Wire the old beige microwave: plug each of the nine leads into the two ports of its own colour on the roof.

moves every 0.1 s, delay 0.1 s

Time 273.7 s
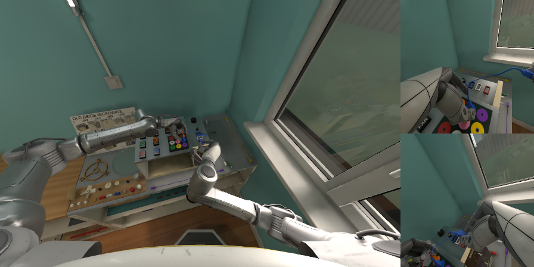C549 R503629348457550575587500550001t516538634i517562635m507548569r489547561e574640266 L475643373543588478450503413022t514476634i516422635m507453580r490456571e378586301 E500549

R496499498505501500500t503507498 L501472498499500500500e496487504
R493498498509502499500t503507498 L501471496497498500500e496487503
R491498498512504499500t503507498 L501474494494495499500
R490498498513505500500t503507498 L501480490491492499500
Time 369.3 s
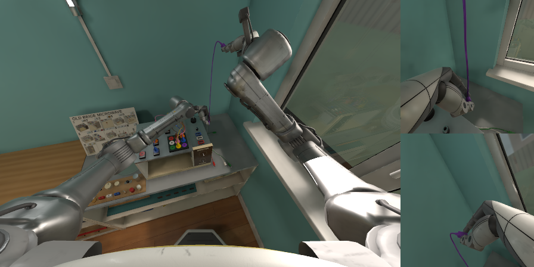C549 R525538386442539571572484567001t516538635i517561635m507548569r489546561e587592319 L513640397548585480458502409001t517461635i517435636m506453580r489457571e424605314 E500549

Rt498509498 Lt501490496i501510496m500500499r500500499
Rt498509498 Lt502478491i503521491m501500497r500500497
Rt498509497 Lt503469486i505528486
Rt498509497 Lt503471487m500500497r500500497
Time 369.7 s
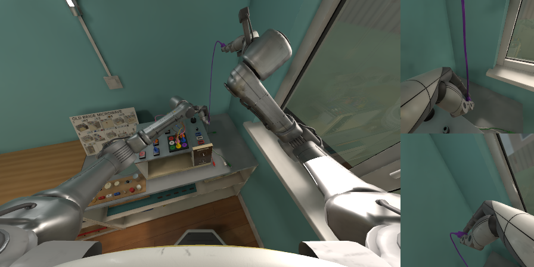C549 R525538386442539571572484567001t516538635i517561635m507548569r489546561e587592319 L513640397548585480458502409000t517459634i517437635m507453578r489457569e424605314 E500549

Rt498509497 Lt503471487m500500497r500500497
Rt498509497 Lt503472487m500500497r500500497
Rt498509497 Lt503472487m500500497r500500497
Rt498509497 Lt503472487m500500497r500499497
Rt498509498 Lt503472488m500500497r500499497
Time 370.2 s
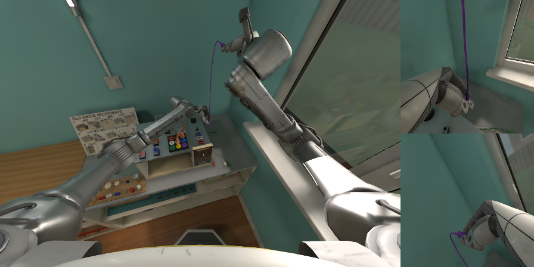C549 R525538386442539571572484567001t516538635i517561635m507548569r489546561e587592319 L513640397548585480458502409000t517459633i518437635m507453574r489457565e424605314 E500549

R499502496500501501500t498509498 L498497497t503472488m500500497r500499497
R498508493t498509498 L495495494t503472487m500500497
R496518486500502502500t498509497 L489490490500501501500t503472487m500500497r500499498
R495529478501503503500t498509497 L483485485t503472487m500499498
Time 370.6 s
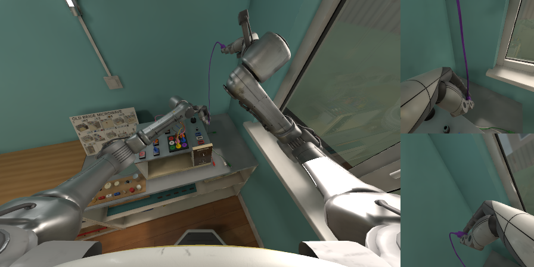C549 R525540384442539572573485567001t516538635i517561635m507548569r489546561e586596317 L511639396548585480458502409000t517459634i518437635m507453570r489455562e421605313 E500549

R493537473501504504500t498510497i502490497e499534478 L480481481500502501500t503472487m500499498r500498499
R493541471501504504500t497511497i502489496e499535474 L478480479t503472487
R493543470500504504500t498513496i502487495m500500499r500501499e497536471 L478480480500502500500t503472487
R493544470500504504500t498515495i502485494e497536468 L477481480500503500500t503472487
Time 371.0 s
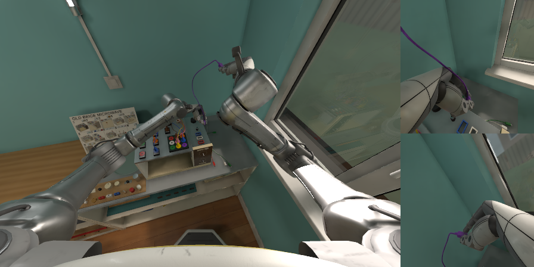C549 R523556374445534576578488562001t516538635i518561635m507548569r489546561e585611306 L503631389546586479457502410000t517459634i518437635m507452568r489453560e410605309 E500549

R493544470500504504500t498517494i502485494e497535465 L477486479499503501500t503472487
R493545471500504504500t499519493i503483493e498533463 L477492479499503501500t503472487
R493545470500504505500t498518493e499531461 L477497478500503501500t503472487
R493544470500504505500t498518494e499529459 L476501478t504472487
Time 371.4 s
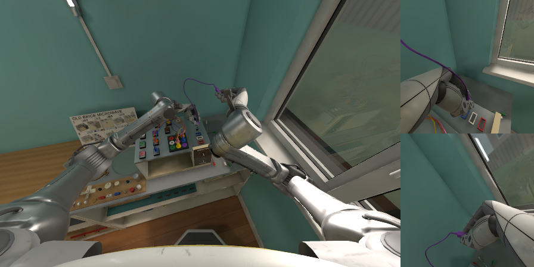C549 R519577360448530580582494556000t516538635i517561635m507548568r489547560e584625291 L492626379544587478453502412000t517459634i518437635m507452568r489453560e399604304 E500549

R493544470500504504500t498518494e500526458 L477503478500502501500t504472487
R493544472500504504500t498518494e501522458 L478504480499503501500t504472487
R491545477498504502500t498518494e499518463 L482503483t504472487
R487545484496503500500t498516495i503486495e496513472 L487502488t504472487
